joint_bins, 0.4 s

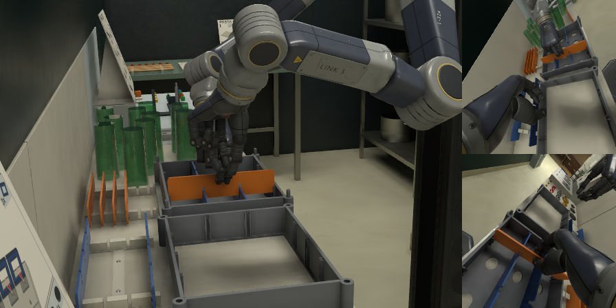R joints 18 50 -87 71 77 -51 -47, 436 71 83, 1 1 -100, -1 100 1, 0, tips 16 40 124, 23 54 124, 6 54 124, -10 43 56, -22 41 51. L joints 65 44 -51 79 70 -96 -70, 466 335 192, 0 0 -100, -42 91 0, 15, tips 15 -32 124, 24 -62 125, 6 -61 125, -10 -40 66, -22 -39 60. Torso joints 723. Base. Camera 609 1262 475, -15 -95 -27, -99 17 -3

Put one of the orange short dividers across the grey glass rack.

123 118 130 112 130 136 112 0 128 128 128 128 128 128 128 128 128 128 128 128 128 128 128 128 128 128 128 128 128 128 39 128 128 128 128 128 128 128 128 128 128 128 128 128 128 128 128 128 128 128
